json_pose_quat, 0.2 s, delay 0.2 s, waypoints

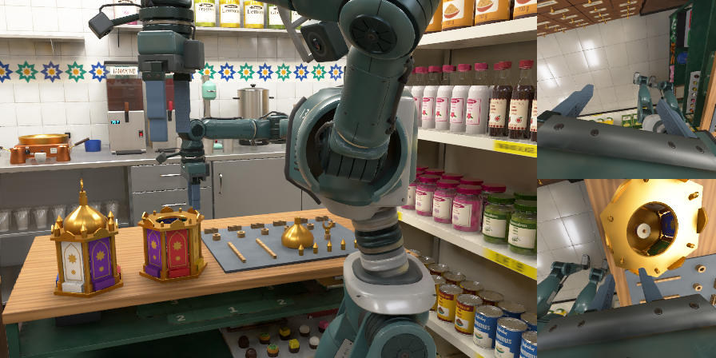R 436 -306 215, 0 -1 -100, 44 -90 1, 42. L 305 359 484, 0 0 -100, 0 -100 0, 110. Base. Camera 127 1002 538, 7 -98 -19, -100 -7 -1
{"right": {"position": [0.436, -0.306, 0.215], "rotation": [0.005, 0.975, 0.223, 0.000], "gripper": 0.042}, "left": {"position": [0.305, 0.359, 0.484], "rotation": [0.000, 1.000, 0.000, 0.000], "gripper": 0.110}, "base": [0.000, 0.000, 0.000]}

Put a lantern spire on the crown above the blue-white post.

{"right": {"position": [0.355, -0.348, 0.189], "rotation": [0.004, 0.974, 0.227, -0.005], "gripper": 0.034}, "left": {"position": [0.305, 0.360, 0.483]}}
